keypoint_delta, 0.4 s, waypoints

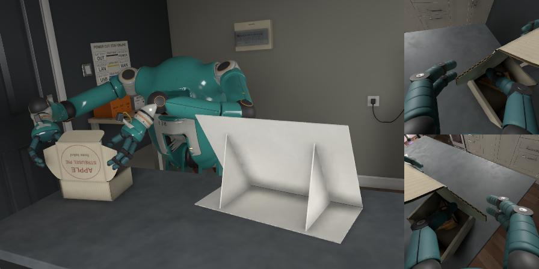R -515 328 1088, 36 61 -70, -93 14 -35, 53, tips 0 -35 145, 12 35 146, -12 35 146. L -314 330 1030, -67 62 -40, -59 -13 79, 53, tips 0 35 145, 12 -35 147, -12 -35 146. Base. Camera 471, -2 26 97, 100 9 0

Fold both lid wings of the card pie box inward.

R525501505470501475473511510t500502500i500498500m500498500 L482502517511499464526509494t500498500i500503500m500503500 B500500500
